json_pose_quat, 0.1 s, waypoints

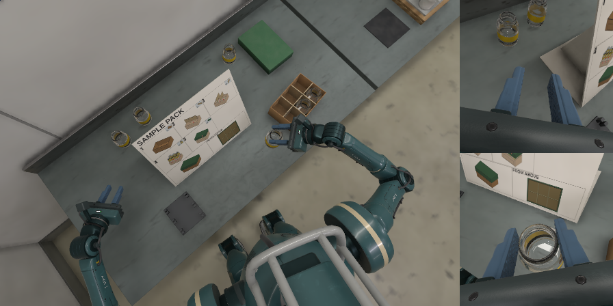R 423 -225 201, 53 57 -63, 74 -68 1, 44. L 527 348 207, 67 -46 -58, -57 -82 1, 30. Base. Camera 270 49 1121, 18 -11 -98, -50 -87 0
{"right": {"position": [0.423, -0.225, 0.201], "rotation": [0.169, -0.825, -0.364, -0.397], "gripper": 0.044}, "left": {"position": [0.527, 0.348, 0.207], "rotation": [0.138, 0.850, -0.263, 0.435], "gripper": 0.030}, "base": [0.000, 0.000, 0.000]}

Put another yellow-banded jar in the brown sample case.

{"right": {"position": [0.470, -0.375, 0.200], "rotation": [0.095, -0.877, -0.216, -0.418], "gripper": 0.034}, "left": {"position": [0.526, 0.348, 0.207], "rotation": [0.139, 0.850, -0.264, 0.435]}}
